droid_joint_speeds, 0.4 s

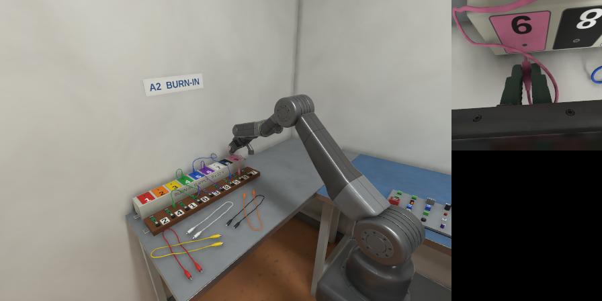R joints 9 58 49 14 30 -19, 864 -167 920, 70 1 -71, -1 100 0, 10. Torso joints 390. Base. Camera 4 563 1406, 72 -57 -39, -64 -76 -7

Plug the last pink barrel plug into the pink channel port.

[0.00, 0.05, -0.04, -0.05, 0.07, 0.05, 1.00, 0.000, 0.000, 0.000, 0.000]
